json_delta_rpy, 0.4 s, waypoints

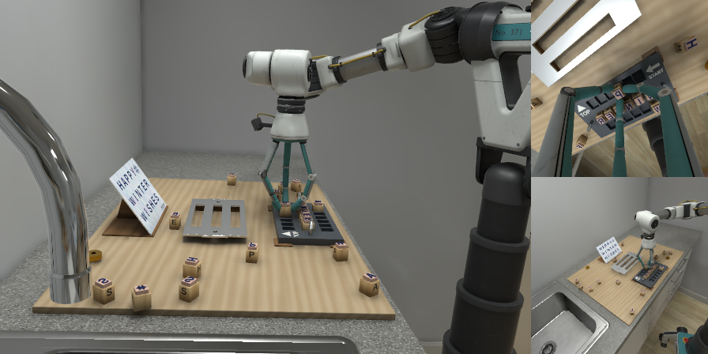R 441 -219 54, -1 1 -100, -100 -6 0, 20, tips 0 -18 199, 12 7 198, -16 10 199. Base. Camera 935 611 360, -45 -86 -25, -89 46 5

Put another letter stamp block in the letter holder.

{"arm": {"position": {"x": 0.3, "y": -0.4, "z": -8.1}, "rotation": {"roll": 1.0, "pitch": 2.3, "yaw": 0.1}, "grip": 0.03, "thumb": {"thumb_x": -1.0, "thumb_y": 8.5, "thumb_z": -1.9}, "index": {"index_x": -1.6, "index_y": -2.0, "index_z": -0.6}, "middle": {"middle_x": 9.8, "middle_y": -11.0, "middle_z": -4.0}}, "base": {"forward": 0.0, "left": -0.2, "turn_left": 0.0}}
